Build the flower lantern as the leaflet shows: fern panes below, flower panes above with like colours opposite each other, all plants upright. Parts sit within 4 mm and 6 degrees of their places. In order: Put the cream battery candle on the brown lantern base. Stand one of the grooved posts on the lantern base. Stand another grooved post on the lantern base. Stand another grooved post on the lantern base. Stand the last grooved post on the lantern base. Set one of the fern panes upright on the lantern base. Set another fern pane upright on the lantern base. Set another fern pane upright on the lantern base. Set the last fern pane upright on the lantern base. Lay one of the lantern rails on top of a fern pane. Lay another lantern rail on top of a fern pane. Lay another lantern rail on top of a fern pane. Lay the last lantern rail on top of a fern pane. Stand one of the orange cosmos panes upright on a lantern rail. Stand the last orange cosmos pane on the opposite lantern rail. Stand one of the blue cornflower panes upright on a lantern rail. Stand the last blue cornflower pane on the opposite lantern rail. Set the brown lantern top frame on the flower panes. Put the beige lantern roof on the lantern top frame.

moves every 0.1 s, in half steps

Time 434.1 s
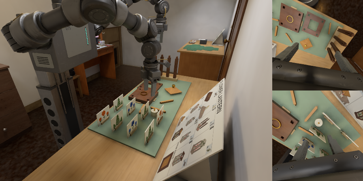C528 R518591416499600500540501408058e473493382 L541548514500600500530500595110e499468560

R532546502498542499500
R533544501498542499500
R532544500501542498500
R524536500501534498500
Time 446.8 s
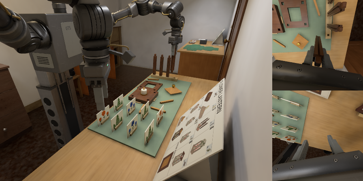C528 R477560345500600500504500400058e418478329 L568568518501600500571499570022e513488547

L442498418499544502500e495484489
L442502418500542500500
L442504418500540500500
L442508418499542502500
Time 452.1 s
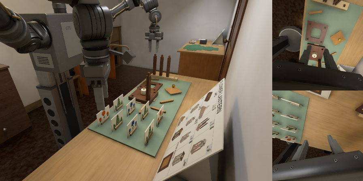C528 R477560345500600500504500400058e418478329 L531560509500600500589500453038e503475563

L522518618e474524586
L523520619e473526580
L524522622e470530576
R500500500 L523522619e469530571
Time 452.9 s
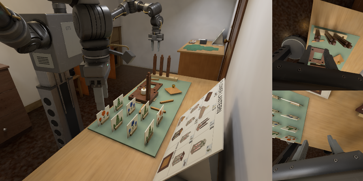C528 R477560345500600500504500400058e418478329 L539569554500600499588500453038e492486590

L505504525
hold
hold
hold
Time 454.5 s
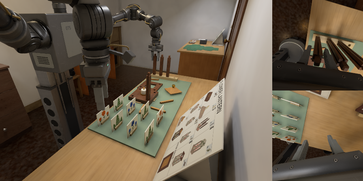C528 R477560344500600500504500400058e418478329 L540590557500600500589500453038e495498592

hold
hold
L500500500500500500462
hold
L500500500
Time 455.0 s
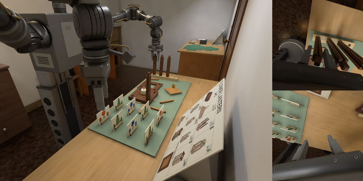C528 R477560344500600500504500400058e418478329 L540590557500600500589500453028e495498592

hold
hold
hold
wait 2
L500470500
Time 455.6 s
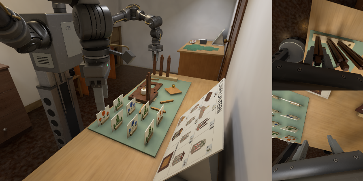C528 R477560344500600500504500400058e418478329 L540589557500600500589500453022e495498592

L498438499
L491410482
L481404461
L468420430e502450472
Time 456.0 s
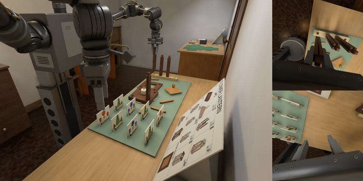C528 R476560345500600500504500400058e418478329 L538573552501600500589499454022e493492592

L457446406e511454462
L450470392e521466454
L448486388e527470446
L445498388
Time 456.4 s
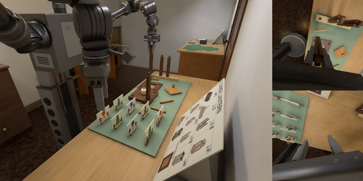C528 R477560344500600500504500400058e418478329 L528567532501600501589500454022e496484584

L445504388
L446508387
L447512385e537484412
L446516387e536486404
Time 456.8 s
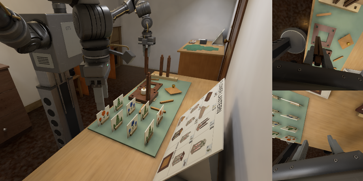C528 R477560344500600500504500400058e418478329 L518569510501600501589500454022e503481568

L446518387e535490398
L446520387e532496391
L447522389e528500386
L447524389e523504383
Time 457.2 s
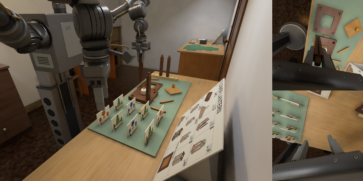C528 R477560344500600500504500400058e418478329 L509572491500600501589500454022e510479547

L447524389e515508380
L448526391e509514379
L450526394e502516383
L458522412e496514401
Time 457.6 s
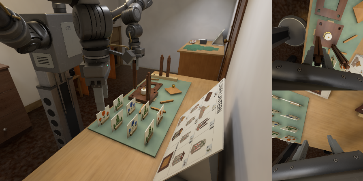C528 R477560344500600500504500400058e418478329 L499577469500600501589500454022e512481523

L467518434e496512430
L483508464e497508462
L493504488e501504488
hold
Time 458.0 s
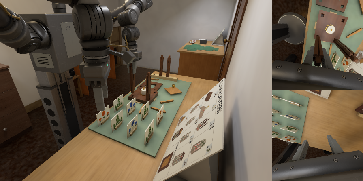C528 R477560344500600500504500400058e418478329 L494580460500600500589500454022e511483513

hold
hold
L500516500
L500534500
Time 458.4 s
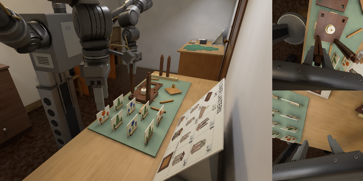C528 R476560344500600500504500400058e418478329 L494582460500600500589500453022e511484513

L499546502
L501542503
L501530503
L499516502
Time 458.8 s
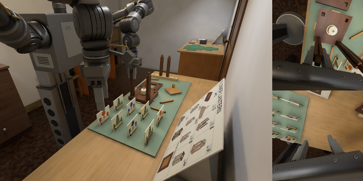C528 R477560344500600500504500400058e418478329 L494589461500600500589500453022e513490511

hold
L500502500
hold
hold
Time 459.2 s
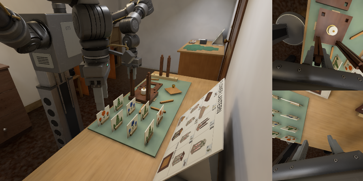C528 R476560344500600500504500400058e418478329 L494589461500600500588500453022e513491511

L499502502500500500516
hold
hold
hold
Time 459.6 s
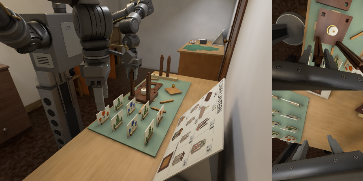C528 R477560344500600500504500400058e418478329 L494590461500600500588500453038e514491511

L500484500
L500456500
L500422500e478436519
L502396501e469418525
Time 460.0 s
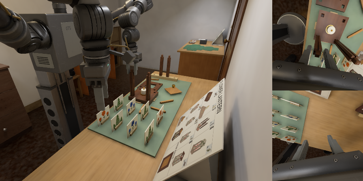C528 R477560344500600500504500400058e418478329 L494582461500600500589500454038e512485513

L508390513
L523398537
L540422563
L557446584
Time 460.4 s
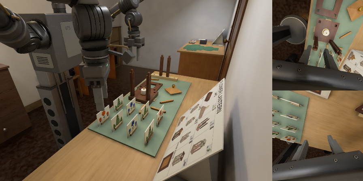C528 R476560344500600501504501400058e418478329 L498562467501600500588499453038e507472525

L563470596e493488604
L566484600e491498603
L565494601e492506598
L565500601e492516594
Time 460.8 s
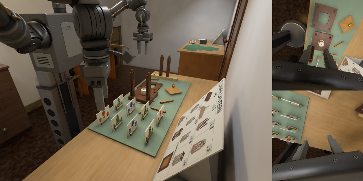C528 R477560344500600500504500400058e418478329 L512558488500600500588500453038e505471545

L566506602e490518587
L566510602e489522582
L566512602e486522575
L566514600e487524566
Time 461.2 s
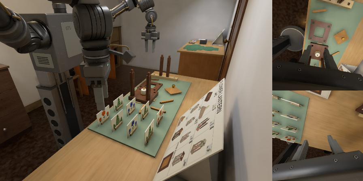C528 R477560345500600500504500400058e418478329 L525560508500600500588500453038e503475562

L566516600e488526562
L566518600e488524554
L566522600
L566522600
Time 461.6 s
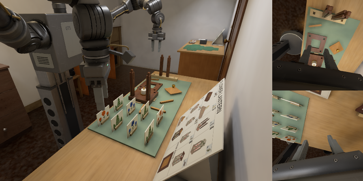C528 R477560344500600500504500400058e418478329 L538564528500600500588500453038e501480573

L566524600
L564524598
L557522587e501516513
L546518567
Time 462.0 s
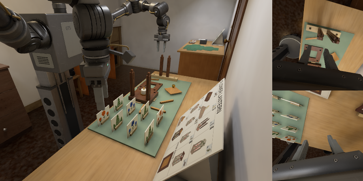C528 R477560345500600500504500400058e418478329 L550568546499600500588500453038e500485579

L531512543
L515506520
L504500505
hold
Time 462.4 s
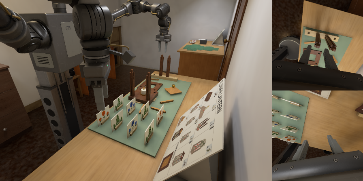C528 R477560344500600500504500400058e418478329 L553569550500600500588500453038e500486579

hold
hold
hold
L501522498
L501544498
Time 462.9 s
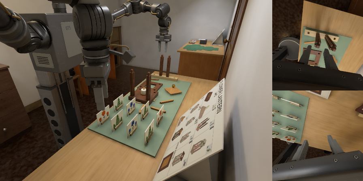C528 R477560344500600500504500400058e418478329 L553570550500600500588500453038e501487579

L500568500
L500576500
L500576500e514554507
L500562500e511544505
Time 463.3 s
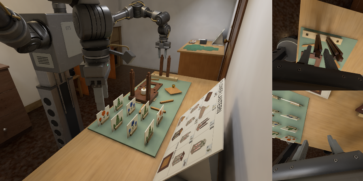C528 R477560344500600500504500400058e418478329 L553584550500600500588500453038e503495580

L500540500
L500518500
hold
hold
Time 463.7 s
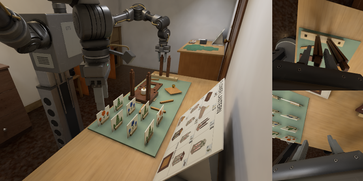C528 R477560344500600500504500400058e418478329 L553590550500600500588500453038e504499580

L499500502500500500462
hold
hold
hold
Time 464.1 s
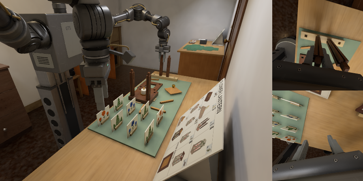C528 R477560344500600500504500400058e418478329 L553590550500600500588500453022e504499580

hold
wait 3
L500470500
L498442496
L487418479
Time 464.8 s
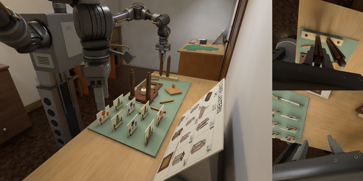C528 R477560345500600500504500400058e418478329 L553585550500600500588500453022e503496581

L471418461
L454436435
L442464418
L435486406e507480476
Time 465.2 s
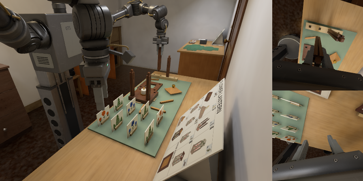C528 R476560344500600500504500400058e418478329 L545572539501600500589499454022e502490579

L430496403e512482467
L430504403e517486461
L430508403e522492452
L430514403e525494445
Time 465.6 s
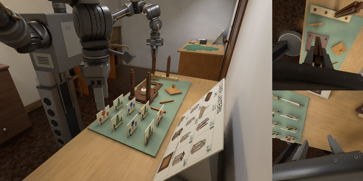C528 R476560344500600500504500400058e418478329 L532572520501600501589500453022e505487572

L432516404e526496436
L432518404e527498427
L430520403e529500418
L432520404e527500412
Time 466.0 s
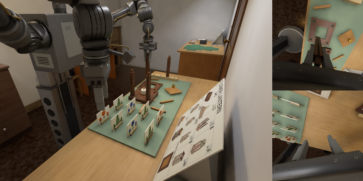C528 R477560344500600500504500400058e418478329 L519576502501600501589500454022e510486558

L434522408e524502410
L446518425e517504425
L459514446e510504442
L478506471
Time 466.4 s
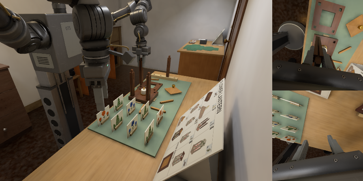C528 R477560344500600500504500400058e418478329 L508579486500600501589500453022e514486542

hold
hold
hold
L500500500
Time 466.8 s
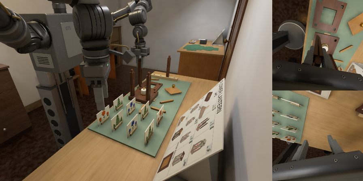C528 R477560345500600500504500400058e418478329 L507580485500600500589500453022e514486541

L500510500
L500526500
L501540503
L501546503
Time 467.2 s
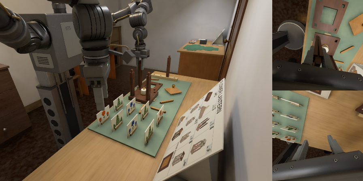C528 R476560344500600500504500400058e418478329 L507584485500600500588500453022e515490540

L502538501
L499522502
L500508500
hold
